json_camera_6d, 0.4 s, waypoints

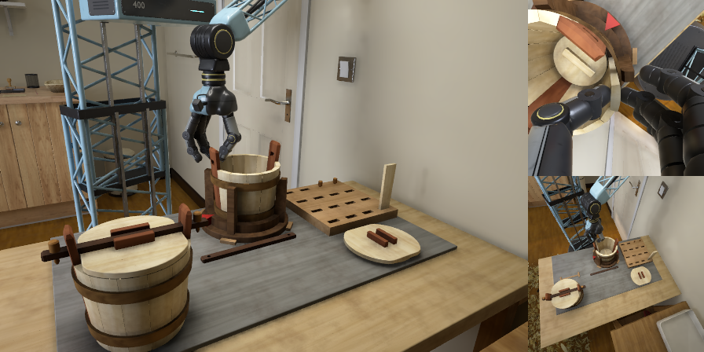R -127 -62 981, -1 95 32, -93 -13 34, 7, tips 0 -17 176, 30 37 178, 0 13 177, -30 36 178. Base. Camera 471, 3 -94 -34
{"arm": {"position": [-0.127, -0.062, 0.981], "rotation": [-0.363, 0.298, -0.883, -0.932, -0.127, 0.341], "gripper": 0.007, "thumb": [0.000, -0.017, 0.176], "index": [0.030, 0.037, 0.178], "middle": [0.000, 0.013, 0.177], "ring": [-0.030, 0.036, 0.178]}, "base": [0.000, 0.000, 0.000]}

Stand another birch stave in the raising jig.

{"arm": {"position": [-0.127, -0.045, 0.988], "rotation": [-0.363, 0.299, -0.883, -0.932, -0.124, 0.341], "gripper": 0.000, "thumb": [0.000, -0.010, 0.173], "index": [0.030, 0.037, 0.179], "middle": [0.000, 0.002, 0.173], "ring": [-0.030, 0.037, 0.178]}, "base": [0.000, -0.001, 0.000]}
